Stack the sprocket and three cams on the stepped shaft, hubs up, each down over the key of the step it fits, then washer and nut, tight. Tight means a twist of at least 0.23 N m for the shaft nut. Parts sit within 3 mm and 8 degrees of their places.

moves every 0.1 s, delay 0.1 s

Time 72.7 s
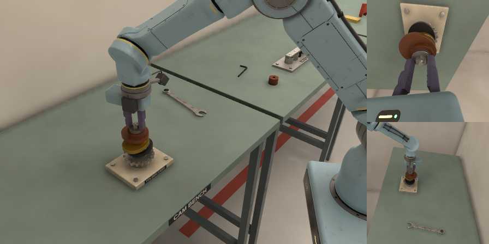C535 R469624423500600500595500468026e537533404

R498500504500457500500e501501512
R497500502499473500474
R497501500499487500500
R498501501500496500500
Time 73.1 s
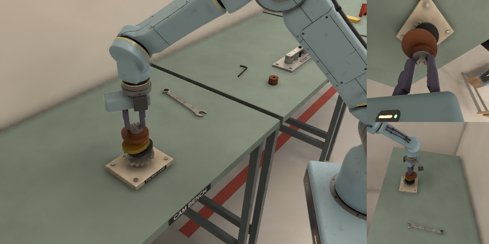C535 R468624425500600500595500531026e538533410

R499500500
hold
hold
hold
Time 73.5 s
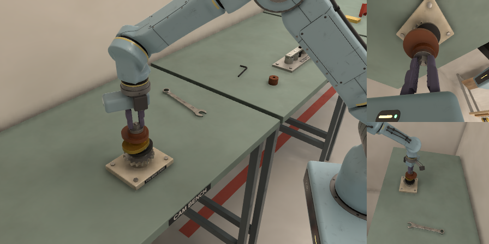C535 R468624425500600500594500535016e538534410

hold
R500500499500512500500
R500500498500527500500
R500500497500541500500
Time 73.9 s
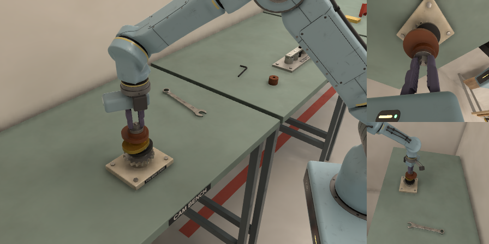C535 R468624425500600500596500528016e537534410

R499500496500550500500
R498500496500556500500
R497500496501557500500e494503477
R497500497501558500500e493505476
